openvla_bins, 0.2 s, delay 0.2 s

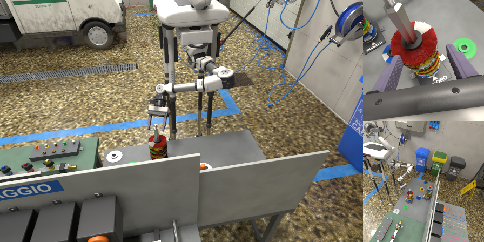R -141 41 1241, -14 97 -19, -98 -11 17, 72. Base. Camera 1079, -2 -76 -65

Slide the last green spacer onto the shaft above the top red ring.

103 143 147 129 130 129 166 128 128 128
